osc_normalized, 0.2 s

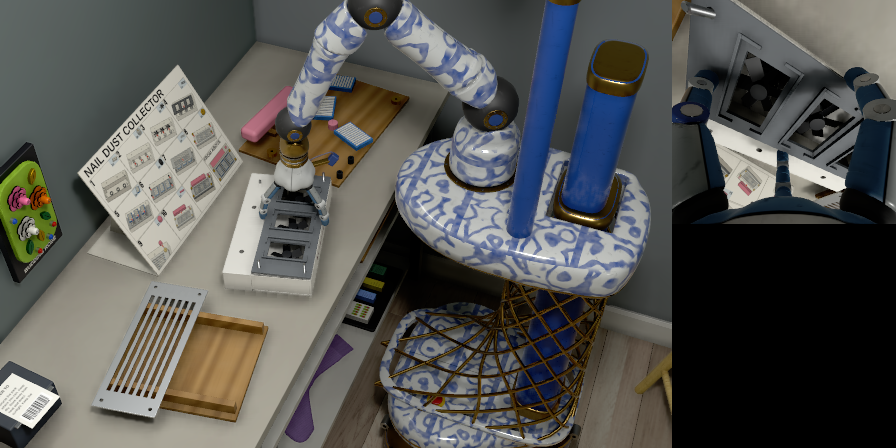R 439 138 69, 6 -7 -100, -25 96 -9, 142, tips 0 -84 146, 71 35 146, -66 35 147. Base. Camera -214 1438 1462, 28 -65 -71, -92 -38 -1

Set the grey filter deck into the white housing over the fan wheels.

[0.001, 0.004, -0.003, 0.004, -0.006, 0.000, -0.79, 0.000, 0.000, 0.000, 0.000, 0.000, 0.000, 0.000, 0.000, 0.000, 0.000, 0.000, 0.000]
